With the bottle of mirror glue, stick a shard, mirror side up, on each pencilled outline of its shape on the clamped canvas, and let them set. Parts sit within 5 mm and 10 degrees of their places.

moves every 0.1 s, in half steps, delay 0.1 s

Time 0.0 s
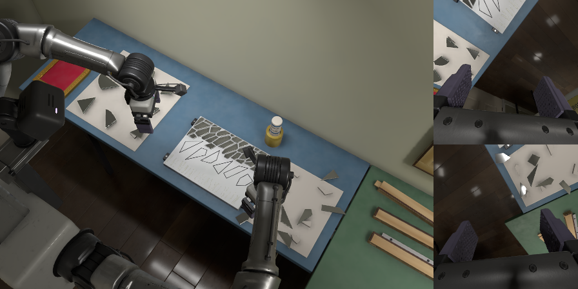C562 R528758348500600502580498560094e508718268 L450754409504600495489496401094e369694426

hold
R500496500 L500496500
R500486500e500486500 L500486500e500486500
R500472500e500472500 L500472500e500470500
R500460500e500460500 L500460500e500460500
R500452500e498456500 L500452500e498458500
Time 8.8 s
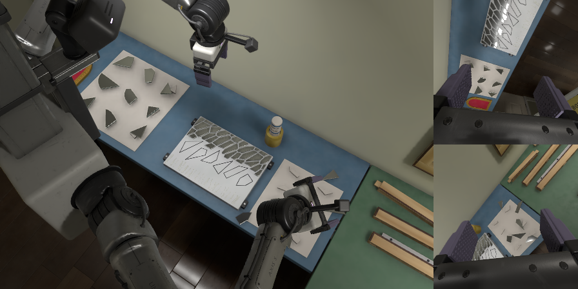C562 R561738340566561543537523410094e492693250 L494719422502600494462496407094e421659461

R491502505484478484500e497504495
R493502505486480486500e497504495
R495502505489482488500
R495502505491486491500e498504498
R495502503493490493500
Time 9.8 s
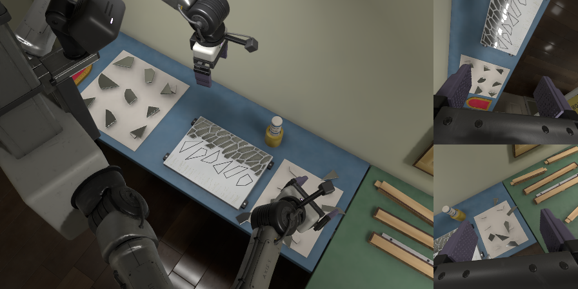C562 R558739342566557549560500420094e491693249 L494718422502600494462496407094e421659461

L500500498
L501502494496502499500
L504506486492504497500
L505510478488504496500e504504503
L506512469485506494500e504502501
L507514461481508491500e504506503
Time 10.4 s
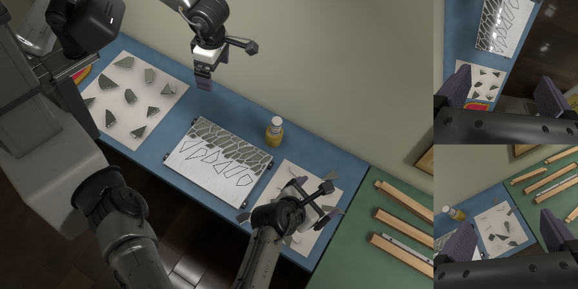C562 R558739342566558549560500420094e491693249 L495720417505599486459489409094e422660461

L508514453477508491500e505510505
L509512447473508490500e509514507
L508512439469508488500e509516509
L509510435466508485500e509516511
L511506431462506483500e511518512
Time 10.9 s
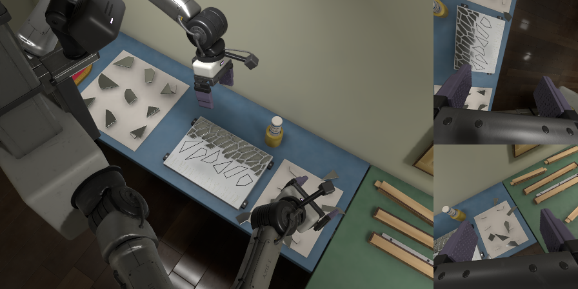C562 R558739342566558549560500420094e491693249 L498724402513591460450471418094e424664463

L514500429460502480500e511520512
L512496429458500480500e511524512
L513490433458496480500e510526514
L515486437459492478500e512528514
L516484444459488478500e512528514
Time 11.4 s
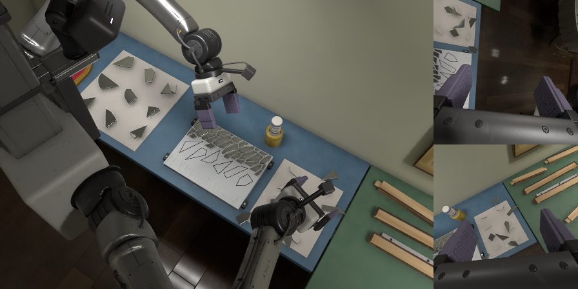C562 R558739342566558549560500420094e491693249 L502722383530565430444453432094e427670466

L519482452461482478500e512530514
L521482463462478481500e514532514
L522484475464472483500e512532514
L522488487470468484500
L520496499476464487500
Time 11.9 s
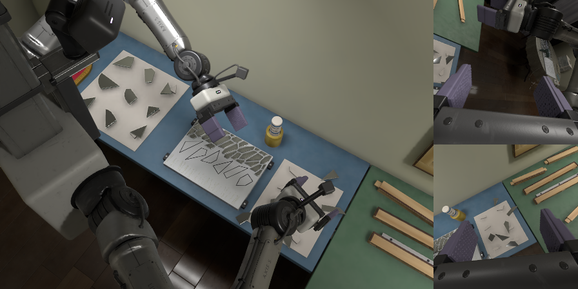C562 R558739342566558549560500420094e491693249 L507718374556533424449441437094e431678469

L519502509479460491500e513534512
L516512518485456494500e513536512
L512522530492454499500e513538510
L505528537498454502500e511534510
L498536542503456506500e509532507
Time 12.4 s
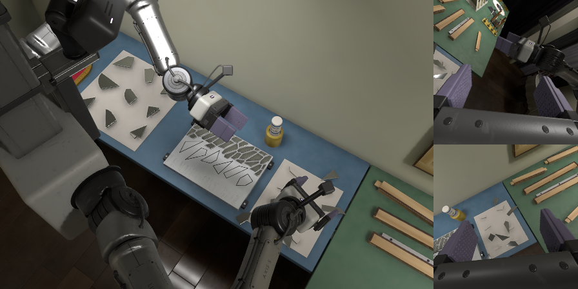C562 R558739342566558549560500420094e491693249 L511722380583523449474435428094e434688472

L490544545509458511500e509534507
L483548548512458514500e509534505
L475550549518460515500e509532505
L467552548520464519500e507528505
L459548547521468521500e508530501
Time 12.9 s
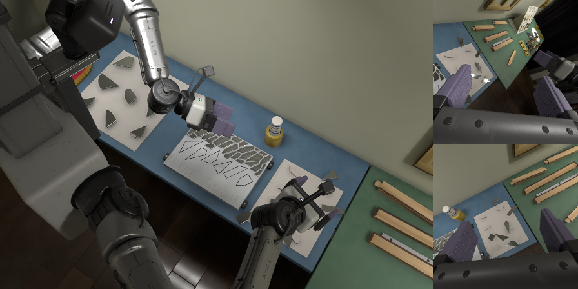C562 R558739342566558549560500420094e491693249 L505735393591539487512445418094e436696474

L455546546525470522500e508528503
L454544544525474522500e505524505
L452538542525478522500e503522505
L450532540525482522500e504524503
L453526534523484521500e504520503
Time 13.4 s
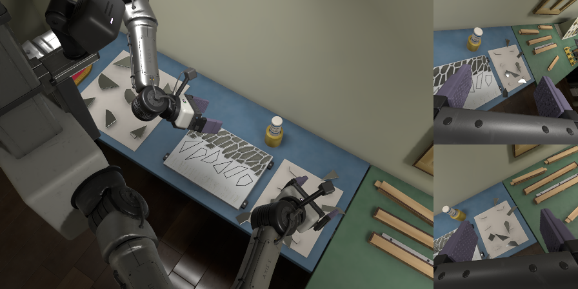C562 R558739342566558549560500420094e491693249 L492746405581556518540470413094e437704475

L457522531521486521500e504518501
L460518527522488519500e506518499
L465512523518492515500e502512500
L471510518515494512500e502512500
L476508517513494510500e502512500
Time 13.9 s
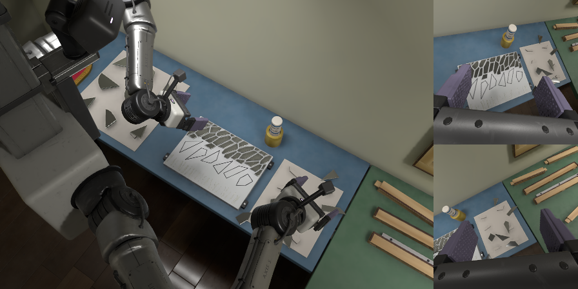C562 R558739342566558549560500420094e491693249 L481751412569563536551493414094e438708475

L482504512509496507500e502510498
L489504507505498507500
L495500503
hold
hold
hold
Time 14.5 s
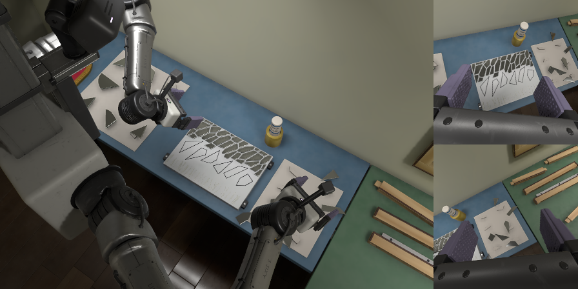C562 R558739342566558549560500420094e491693249 L478752414565565540553500415094e438709476

L517516506502504498500e495486503
L537532513503510496500e491480507
L556544522501514496500e488502513
L567554525501518496500e487530520
L573562528503522494500e485552524
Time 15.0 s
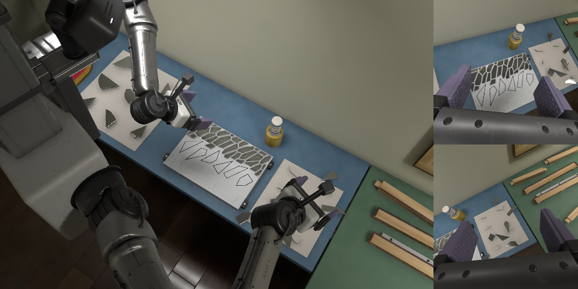C562 R558739342566557549560500420094e491693249 L489761418570562534544500410094e436710478

L575564528503522494500
R500500500 L575566528501522494500
L575564528501522494500
L575564528501522494500
L575564528501520494496
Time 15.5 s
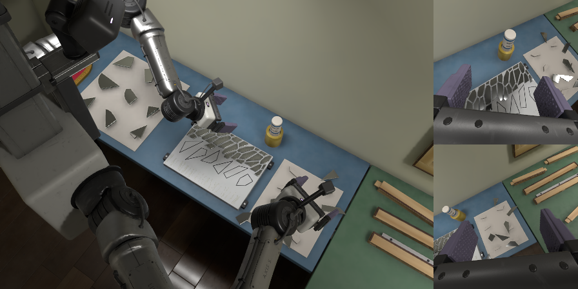C562 R558739342566557549560500420094e491693249 L510778426579558520525500403094e433722481

L575564526503518494500
L578562523503518494484
L578560519501514496500
L573554516500508498489
L557540508
